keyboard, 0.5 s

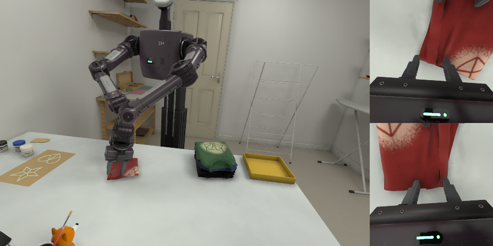R -297 517 836, -14 97 -19, -87 -21 -44, 48. L -275 515 723, -22 98 -2, 87 21 45, 48. Base. Camera 548, 2 34 94, 100 -7 0

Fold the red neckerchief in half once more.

R> d1 r5 w2 i1 e6 l2 x40 L> d8 r6 w8 i1 e7 l2 x42
